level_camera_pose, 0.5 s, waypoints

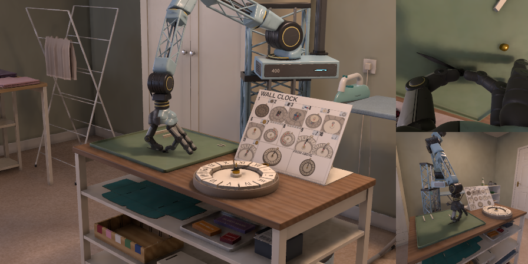R -138 689 2264, 4 100 -1, 96 -4 -26, 8, tips 0 -17 158, 30 117 164, 0 14 160, -30 118 162. Base. Camera 708, 0 26 97, 100 0 0
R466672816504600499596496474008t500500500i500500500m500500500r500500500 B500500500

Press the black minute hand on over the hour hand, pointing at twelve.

R477665801504600498589496454000t500501499m500497499r500496503
